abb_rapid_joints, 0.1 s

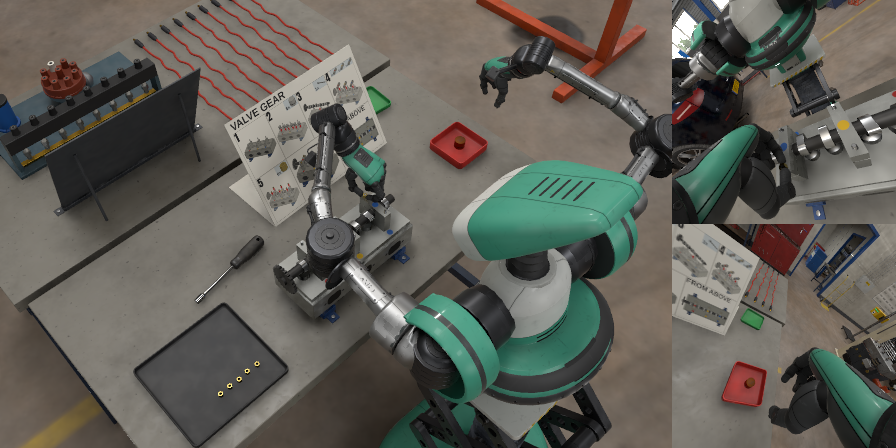R joints 110 87 -75 114 -103 86 -140, 472 -400 250, 0 0 -100, 97 -25 0, 23, tips 15 21 125, 15 73 125, 6 44 74, -10 40 66, -21 39 59. L joints 102 6 -86 51 126 -110 -108, 493 -4 153, 0 0 -100, 95 33 0, 1, tips 18 -35 106, 18 -58 108, 7 -44 73, -10 -40 65, -22 -39 59. Torso joints 227. Base. Camera -263 698 1404, 47 -38 -80, -65 -76 -2
T_ROB_R: MoveAbsJ [109.6,86.8,-75.3,114.1,-103.1,85.7,-139.8], vmax, fine, tool0;
T_ROB_R: g_MoveTo 22.8;
T_ROB_R: Set_thumb [14.9,20.6,124.7];
T_ROB_R: Set_index [15.0,73.2,125.1];
T_ROB_R: Set_middle [5.8,43.5,74.3];
T_ROB_R: Set_ring [-9.6,40.2,65.6];
T_ROB_R: Set_little [-21.3,38.9,59.4];
T_ROB_L: MoveAbsJ [102.2,6.4,-86.4,50.8,125.7,-110.2,-108.3], vmax, fine, tool0;
T_ROB_L: g_MoveTo 1.1;
T_ROB_L: Set_thumb [17.9,-34.7,106.3];
T_ROB_L: Set_index [18.3,-57.9,108.2];
T_ROB_L: Set_middle [6.6,-43.9,73.1];
T_ROB_L: Set_ring [-10.0,-40.1,65.0];
T_ROB_L: Set_little [-21.5,-39.4,58.7];
Set_torso [227.1];
Set_base [0.0,0.0,0.0];

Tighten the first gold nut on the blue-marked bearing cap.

T_ROB_R: MoveAbsJ [109.6,86.8,-75.3,114.1,-103.1,85.6,-139.9], vmax, fine, tool0;
T_ROB_R: g_MoveTo 22.6;
T_ROB_R: Set_thumb [15.0,20.6,124.7];
T_ROB_R: Set_index [15.0,73.4,125.2];
T_ROB_R: Set_middle [5.7,43.6,74.5];
T_ROB_R: Set_ring [-9.7,40.2,65.1];
T_ROB_R: Set_little [-20.7,39.2,59.6];
T_ROB_L: MoveAbsJ [102.1,6.8,-86.3,51.2,125.8,-109.4,-106.9], vmax, fine, tool0;
T_ROB_L: g_MoveTo 5.3;
T_ROB_L: Set_thumb [17.9,-31.7,108.3];
T_ROB_L: Set_index [18.3,-61.9,108.2];
T_ROB_L: Set_middle [6.6,-43.9,74.1];
T_ROB_L: Set_ring [-10.0,-40.1,66.1];
T_ROB_L: Set_little [-21.4,-39.5,59.7];
Set_base [0.0,-0.2,0.0];
